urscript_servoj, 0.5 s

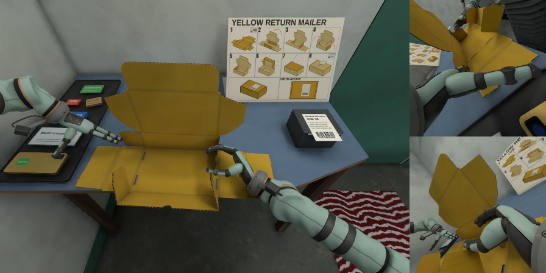R joints 29 40 -40 112 76 0 48, 481 -14 876, 1 100 1, 99 -1 13, 41, tips 14 13 104, 18 66 105, 6 67 105. L joints 98 69 -113 63 -45 74 61, 577 356 826, 0 8 -100, -7 99 8, 81, tips 92 13 56, 22 -121 81, 6 -128 87. Torso joints 171. Base. Head 0 35. Camera 195 1 1284, 67 0 -74, 0 -100 0
servoj([0.5034, 0.7016, -0.7023, 1.9514, 1.3317, 0.0069, 0.8419]) # right
rq_move(126) # right
set_thumb([0.014, 0.013, 0.104]) # right
set_index([0.018, 0.066, 0.105]) # right
set_middle([0.006, 0.067, 0.105]) # right
servoj([1.7098, 1.2002, -1.9677, 1.0959, -0.7928, 1.2880, 1.0701]) # left
rq_move(0) # left
set_thumb([0.092, 0.013, 0.056]) # left
set_index([0.022, -0.121, 0.081]) # left
set_middle([0.006, -0.128, 0.087]) # left
set_torso([0.171])
set_base([0.000, 0.000, 0.0000])
set_head([0.0016, 0.6122])

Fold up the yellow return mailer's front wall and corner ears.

servoj([0.5034, 0.7027, -0.7067, 1.9459, 1.3379, 0.0067, 0.8484]) # right
rq_move(127) # right
set_thumb([0.013, 0.013, 0.104]) # right
set_index([0.018, 0.065, 0.105]) # right
set_middle([0.004, 0.066, 0.105]) # right
servoj([1.7300, 1.2487, -1.9695, 1.2237, -0.8208, 1.2960, 1.0372]) # left
set_thumb([0.091, 0.013, 0.055]) # left
set_index([0.023, -0.120, 0.082]) # left
set_middle([-0.001, -0.136, 0.076]) # left
